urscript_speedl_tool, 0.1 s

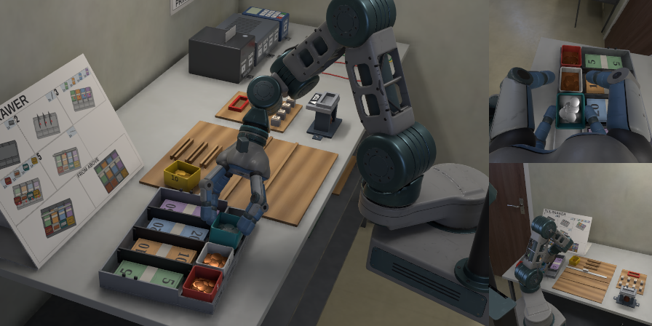R 3 816 1092, -26 72 -64, -59 41 70, 82, tips 0 -50 157, 50 0 158, 0 51 158, -51 0 157. Camera 909, 2 53 85, 100 -4 0

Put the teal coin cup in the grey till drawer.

speedl(in_tool([-0.008, 0.015, 0.019, 0.12, -0.09, 0.13]), a=5)
rq_move(149)
set_thumb([0.000, 0.000, 0.000])
set_index([0.000, 0.000, 0.000])
set_middle([0.000, 0.000, 0.000])
set_ring([0.000, 0.000, 0.000])
